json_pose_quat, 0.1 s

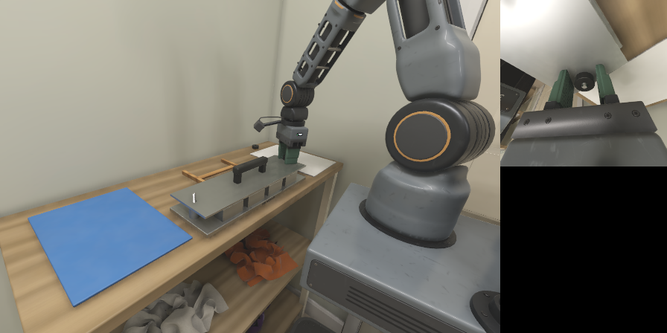R 378 -153 922, 1 0 -100, 79 -62 0, 37. Base. Camera 110 482 1164, 49 -78 -38, -83 -56 7
{"arm": {"position": [0.378, -0.153, 0.922], "rotation": [0.001, 0.899, 0.438, 0.003], "gripper": 0.037}, "base": [0.000, 0.000, 0.000]}

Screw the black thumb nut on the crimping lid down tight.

{"arm": {"position": [0.378, -0.152, 0.921], "rotation": [0.002, 0.803, 0.595, 0.001], "gripper": 0.017}}
